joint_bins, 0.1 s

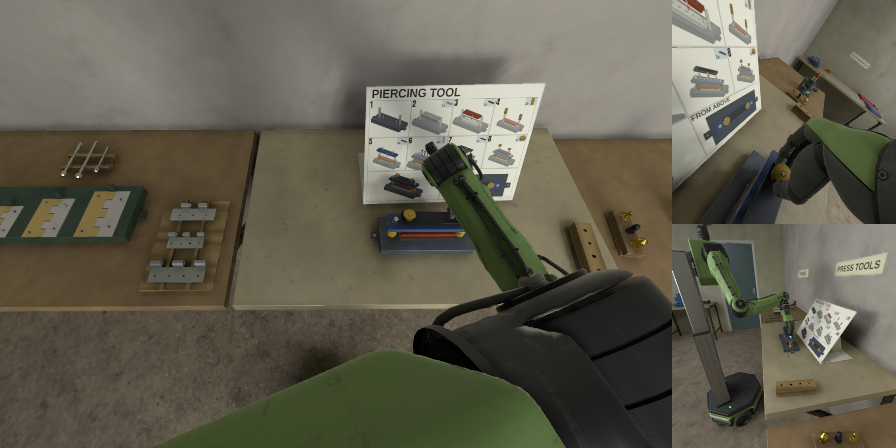R joints 4 35 98 -111 102, 386 -460 120, 1 1 -100, -30 -95 -2, 19, tips 13 28 124, 24 61 125, 6 64 125, -10 42 56. Torso joints 873. Base. Camera 115 -25 762, 48 -19 -86, -37 -93 0

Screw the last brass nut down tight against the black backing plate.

128 128 128 128 128 13 125 112 134 129 135 131 128 135 131 128 128 128 128 128 128 128
